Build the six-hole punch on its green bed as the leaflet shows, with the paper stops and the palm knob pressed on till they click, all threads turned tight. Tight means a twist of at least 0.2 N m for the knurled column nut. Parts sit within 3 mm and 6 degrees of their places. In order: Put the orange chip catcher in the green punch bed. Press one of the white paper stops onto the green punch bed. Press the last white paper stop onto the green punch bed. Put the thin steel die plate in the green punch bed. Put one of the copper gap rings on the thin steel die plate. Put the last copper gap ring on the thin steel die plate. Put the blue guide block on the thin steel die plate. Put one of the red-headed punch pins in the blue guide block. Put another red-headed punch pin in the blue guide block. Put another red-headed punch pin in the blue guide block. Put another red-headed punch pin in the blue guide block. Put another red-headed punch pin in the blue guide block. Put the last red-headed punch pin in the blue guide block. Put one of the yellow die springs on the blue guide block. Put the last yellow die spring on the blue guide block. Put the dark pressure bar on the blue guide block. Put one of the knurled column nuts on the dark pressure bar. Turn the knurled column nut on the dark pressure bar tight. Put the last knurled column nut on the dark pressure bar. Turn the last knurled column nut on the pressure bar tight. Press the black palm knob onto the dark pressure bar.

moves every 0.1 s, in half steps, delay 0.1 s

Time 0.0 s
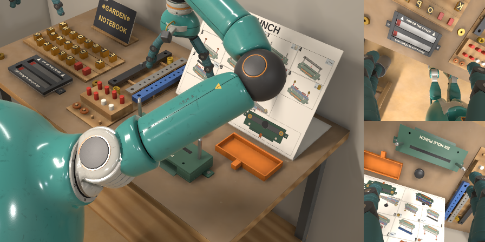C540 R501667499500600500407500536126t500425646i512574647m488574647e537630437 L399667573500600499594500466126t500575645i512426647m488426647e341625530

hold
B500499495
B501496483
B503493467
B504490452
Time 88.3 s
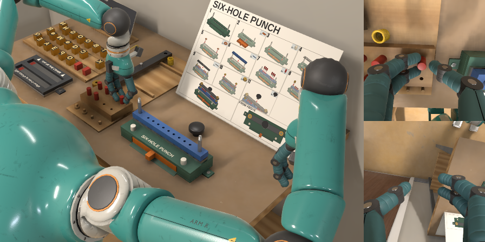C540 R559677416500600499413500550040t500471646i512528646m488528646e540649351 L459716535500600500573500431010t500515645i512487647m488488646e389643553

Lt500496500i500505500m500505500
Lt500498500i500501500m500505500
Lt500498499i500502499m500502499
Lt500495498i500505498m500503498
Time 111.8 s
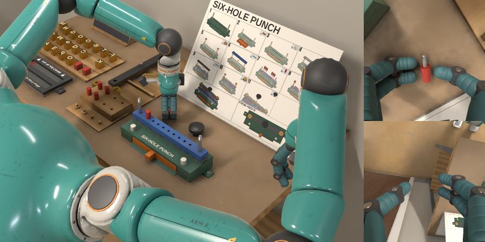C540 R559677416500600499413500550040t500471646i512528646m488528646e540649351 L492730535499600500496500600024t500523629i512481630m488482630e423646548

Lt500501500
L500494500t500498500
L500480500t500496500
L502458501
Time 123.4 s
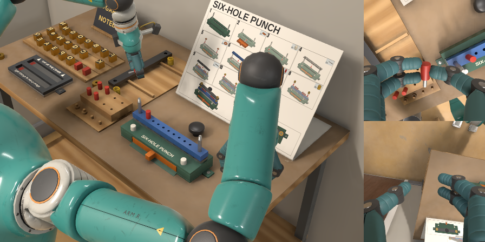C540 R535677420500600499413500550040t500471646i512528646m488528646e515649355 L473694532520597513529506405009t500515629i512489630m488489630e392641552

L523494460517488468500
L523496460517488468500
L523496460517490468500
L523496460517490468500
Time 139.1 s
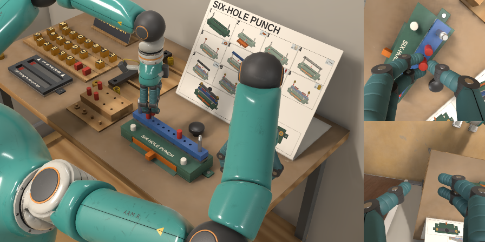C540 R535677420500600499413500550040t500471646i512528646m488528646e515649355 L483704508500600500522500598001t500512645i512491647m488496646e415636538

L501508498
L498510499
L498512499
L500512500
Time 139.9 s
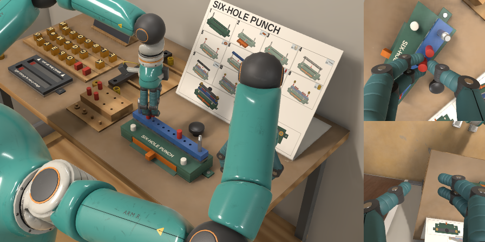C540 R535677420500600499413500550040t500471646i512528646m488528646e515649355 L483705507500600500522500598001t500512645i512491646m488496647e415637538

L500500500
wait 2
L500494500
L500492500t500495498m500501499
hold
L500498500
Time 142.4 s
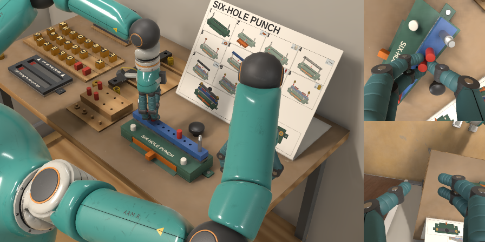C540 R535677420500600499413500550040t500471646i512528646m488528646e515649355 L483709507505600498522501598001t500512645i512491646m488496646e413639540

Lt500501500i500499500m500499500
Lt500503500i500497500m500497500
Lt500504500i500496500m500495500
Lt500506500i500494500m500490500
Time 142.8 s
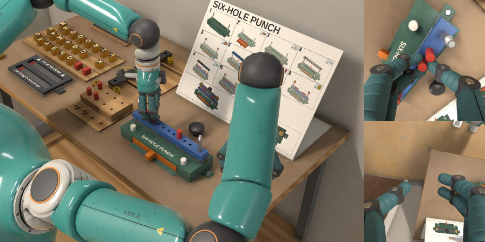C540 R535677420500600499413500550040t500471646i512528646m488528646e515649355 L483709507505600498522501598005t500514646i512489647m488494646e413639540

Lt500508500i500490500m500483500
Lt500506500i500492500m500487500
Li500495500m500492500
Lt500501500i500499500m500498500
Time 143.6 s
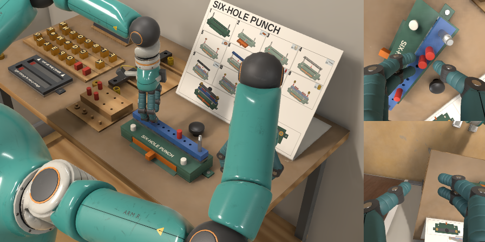C540 R535677420500600499413500550040t500471646i512528646m488528646e515649355 L482706508505600498522501598025t500522646i512480647m488479646e412637540

L471446524
L446464545500500503500
L427486559501502506500
L418502564
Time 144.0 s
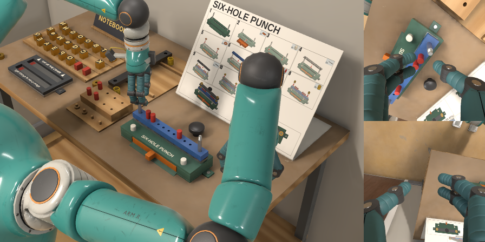C540 R535677420500600499413500550040t500471646i512528646m488528646e515649355 L472698516504600498522501597025t500522646i512480647m488479646e401634546

L417512566500500503500e416502536
L419516566502500504500
L419516566
L419516566501502506500
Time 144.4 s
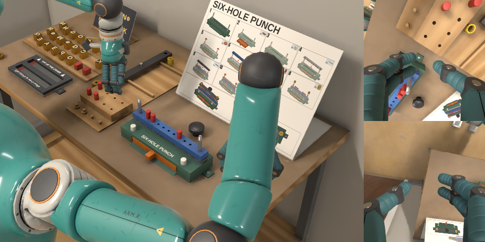C540 R535677420500600499413500550040t500471646i512528646m488528646e515649355 L456700528502600499523500597025t500522646i512480647m488479646e386635551

L427522559
L444532544500500503500
L462538530
L482534515
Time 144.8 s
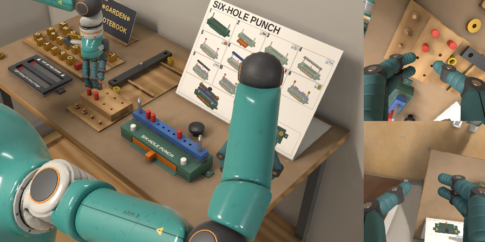C540 R535677420500600499413500550040t500471646i512528646m488528646e515649355 L441707540500600499523501597025t500522646i512480647m488479646e368640556

L494524505
hold
hold
hold
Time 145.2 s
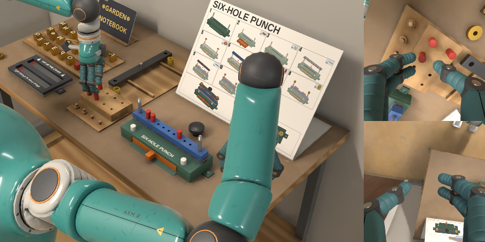C540 R535677420500600499413500550040t500471646i512528646m488528646e515649355 L440710540500600499523501597025t500522646i512480647m488479646e368642557

L501510498t500495500i500505500m500504500
L500522500502500501500
L500528500t500495500i500505500m500504500e507502500
L502524501t500495500i500505500m500504500
L502516501t500495500i500505500m500504500
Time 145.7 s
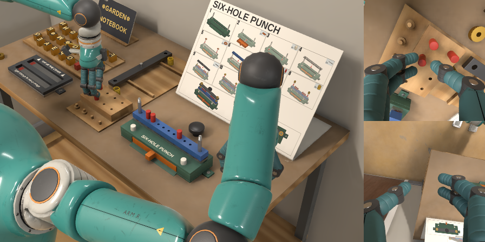C540 R535677420500600499413500550040t500471646i512528646m488528646e515649355 L440715540499600500523500597016t500517646i512484647m488483646e369642557

L500512500t500495500i500505500m500504500
Lt500495500i500505500m500504500
L500502500t500495500i500506500m500504500
Lt500497500i500506500m500504500
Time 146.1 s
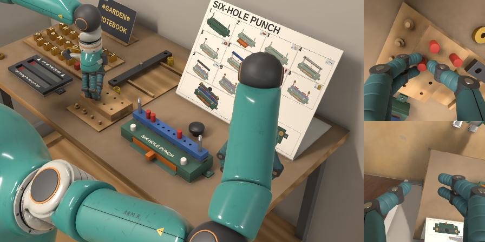C540 R535677420500600499413500550040t500471646i512528646m488528646e515649355 L440717540499600500523500597006t500511646i512489647m488487646e369643557

Li500502499m500501500
L500498500t500495498i500503498m500502499
L500488500t500492496i500505497m500505498
L503474500
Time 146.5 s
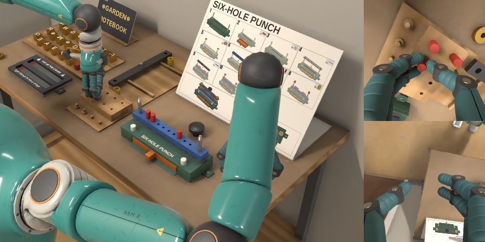C540 R535677420500600499413500550040t500471646i512528646m488528646e515649355 L440716540499600500523500597003t500510646i512491647m488488647e369643557

L511452491m500506498
L524436480t500496498i500503499m500505498
L545438463t500496499
L563446449e571468479
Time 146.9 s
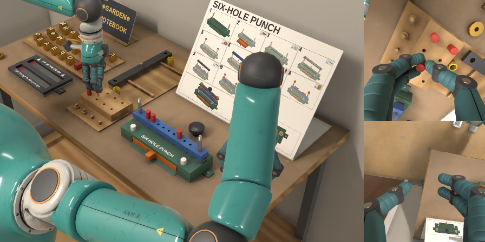C540 R535677420500600499413500550040t500471646i512528646m488528646e515649355 L442707539499600500523500597002t500509645i512492646m488488647e371640556

L574454440t500496499e586470472
L578458438e585472467
L579462436e587476461
L579460436i500502499
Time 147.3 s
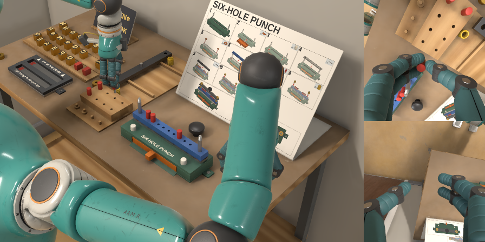C540 R535677420500600499413501550040t500471646i512528646m488528646e515649355 L458697527499600500523500597002t500509646i512492646m488488647e388634550

L578468435498498499500
L581480434
L575506438
L568532445
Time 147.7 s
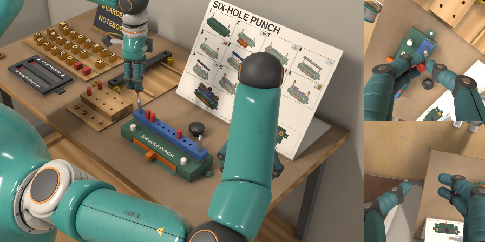C540 R535677420500600499413501550040t500471646i512528646m488528646e515649355 L475690513499600499522501598002t500509646i512492646m488488647e406630540

L547552465t500495498
L522560483t500496498i500502500
L506550495
L501532498
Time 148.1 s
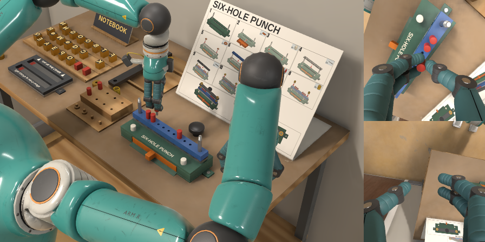C540 R535677420500600499413501550040t500471646i512528646m488528646e515649355 L486701505499600500522501598002t500509646i512492647m488488647e418636535

L500514500
hold
hold
hold
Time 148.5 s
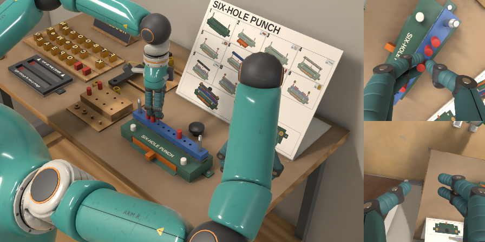C540 R535677420500600499413500550040t500471646i512528646m488528646e515649355 L486704505499600500522501598002t500509646i512492647m488488647e419637535

L500500500
L500502500497500500500
L502506501496500499500
L502508501
L500510500
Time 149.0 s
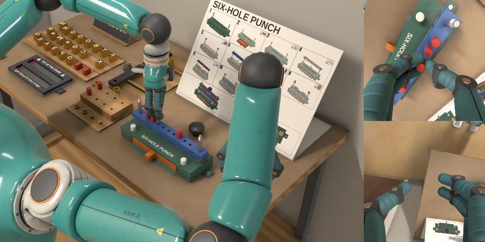C540 R535677420500600499413500550040t500471646i512528646m488528646e515649355 L486705505499600498522502597002t500509646i512492647m488488647e418638536

L498510499
L500512500e502498497
L500512500
L500510500
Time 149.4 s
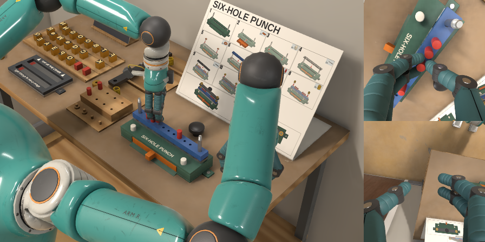C540 R535677420500600499413500550040t500471646i512528646m488528646e515649355 L486707505500600498522502597002t500509646i512492647m488488647e419638536

L500510500
hold
hold
L500500500
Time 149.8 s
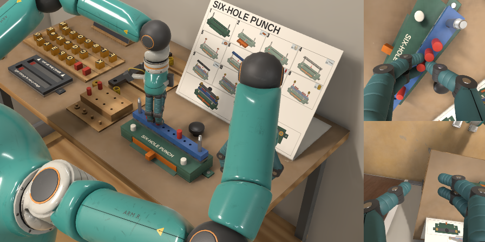C540 R535677420500600499413500550040t500471646i512528646m488528646e515649355 L486709505500600498522502597002t500509645i512492647m488488647e419639536

hold
Lt500497499m500504499
Lt500499500i500501500m500501500
Lt500501500i500499500m500499500
Lt500502500i500498500m500498500
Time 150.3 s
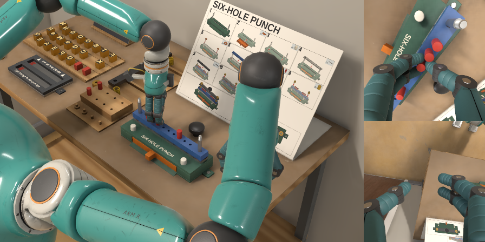C540 R535677420500600499413500550040t500471646i512528646m488528646e515649355 L486709505500600498522502597002t500509646i512492647m488488647e419639536

Lt500503500i500496500m500497500
Lt500504500i500495500m500496500
Lt500505500i500494500m500496500
Lm500498500
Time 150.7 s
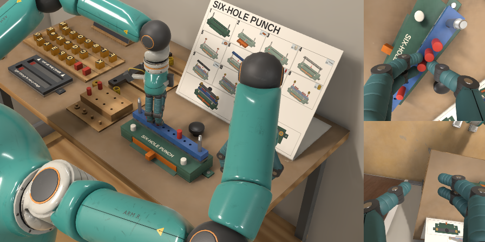C540 R535677420500600499413500550040t500471646i512528646m488528646e515649355 L486709505500600498522502597009t500513646i512489647m488485647e419639536

Lm500501500
Li500499500
hold
L500492500
L500482500m500501500
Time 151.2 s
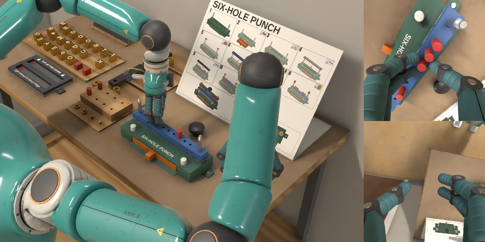C540 R535677420500600499413500550040t500471646i512528646m488528646e515649355 L486709505500600498522502597015t500516646i512485647m488484647e419639536

L500464500502500501500
L500450500503500500500
L500446497503500500500
L500450500
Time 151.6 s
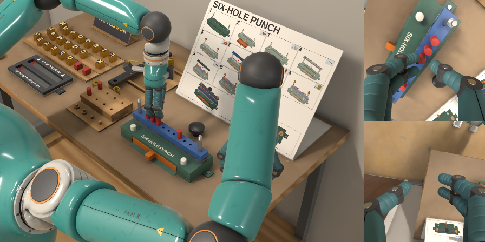C540 R535677420500600499413500550040t500471646i512528646m488528646e515649355 L486700505500600499522501598014t500516646i512485647m488485647e418635534

L500462500502500501500
L501476498
hold
L500498500
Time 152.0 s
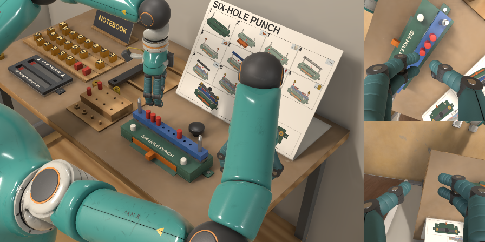C540 R535677420500600499413500550040t500471646i512528646m488528646e515649355 L486693504499600500522500598014t500516646i512485647m488485647e417632533

hold
hold
hold
B508500500
B523499500
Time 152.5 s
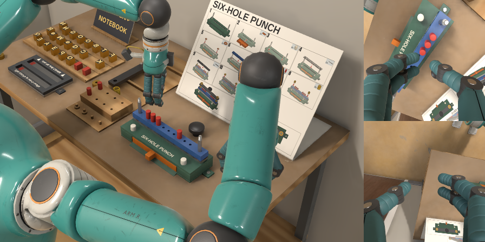C540 R535677420500600500413501550040t500471646i512528646m488528646e516649355 L486693505500600500522500598014t500516646i512485647m488485647e418632534

B539498500
B549497501
B551497501
B545498500
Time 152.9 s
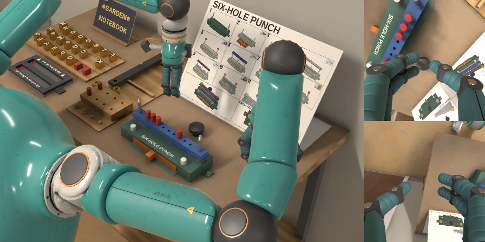C540 R550678434500600499413500550040t500471646i512528646m488528646e530649368 L501693519499600500522500598014t500516646i512485647m488485647e432632547

B532499500
B515499500
hold
hold
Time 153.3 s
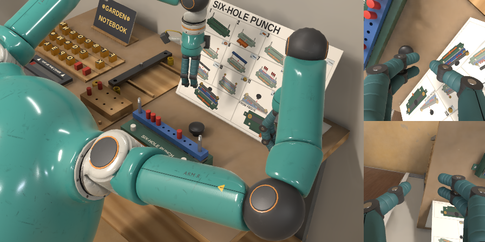C540 R556678440500600499413500550040t500471646i512528646m488528646e536649375 L507694525499600499522501598014t500516646i512485647m488485647e438632553

hold
hold
hold
hold
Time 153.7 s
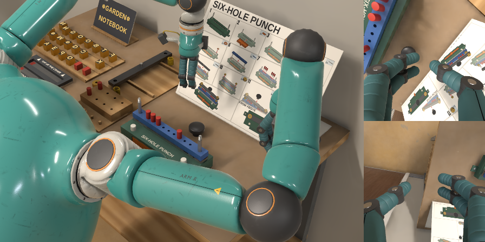C540 R556677439500600499413500550040t500471646i512528646m488528646e536649374 L507693524499600500522500598014t500516646i512485647m488485647e438632552

hold
L489502505500508500500t500505500i500495500m500494500
L478506511500520500500
L457510519500536500500m500495500
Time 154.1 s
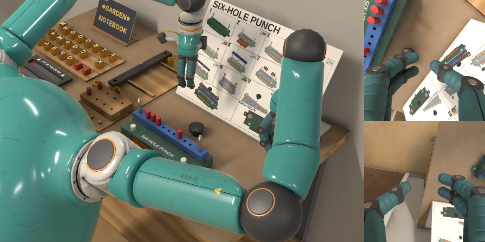C540 R556677439500600499413500550040t500471646i512528646m488528646e536649374 L505694525499600500526500597019t500519646i512483647m488483647e437632553

L437512527500552500500
L421514535500564500500
L412518541500572500500
L410518541500576500500
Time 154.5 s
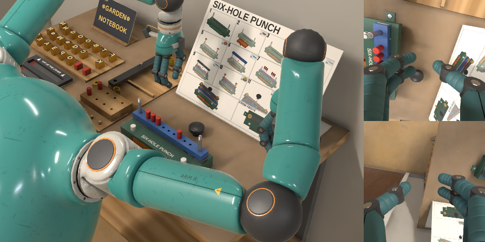C540 R555677439500600499413500550040t500471646i512528646m488528646e536649374 L489697532500600500568500574025t500521646i512480647m488479647e422635565

L408518540499578502500
L410518541500578503500e409518539
L410520541502576501500e408518530
L408518540500578500500e401522526
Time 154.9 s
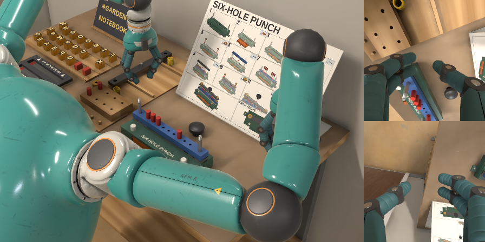C540 R556677439500600499413500550040t500471646i512528646m488528646e536649374 L469701540500600500597500525025t500521646i512480647m488479647e402640574

L410518541499578502500e404524518
L411518540500576503500
L415520538502572501500
L428522532500562500500
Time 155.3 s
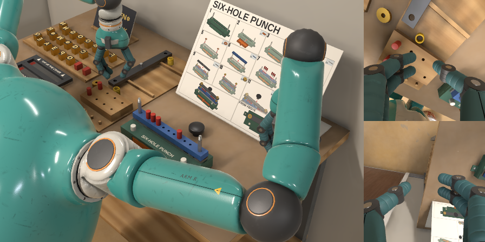C540 R555677439500600499413500550040t500471646i512528646m488528646e536649374 L449705549500600500595500470025t500521646i512480647m488479647e380645577

L446524525500548500500
L469522512500528500500
L487518505500512503500
L496512502500504503500
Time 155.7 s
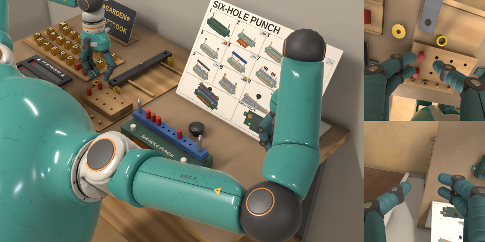C540 R555677439500600499413500550040t500471646i512528646m488528646e536649374 L441709552500600499586500449025t500521646i512480647m488479647e371648576

hold
hold
hold
L501510498t500494500i500506500m500506500
L501520498
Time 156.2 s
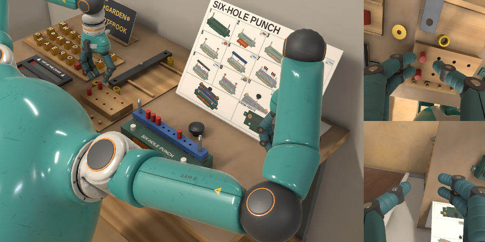C540 R555677439500600499413500550040t500471646i512528646m488528646e536649374 L441711552499600500585500448023t500520646i512481647m488480647e371649576

L501524498t500494500i500506500m500506500
L500524500t500494499i500507499m500506499
L500520500t500494500i500506500m500506500
L500512500t500494500i500506500m500506500
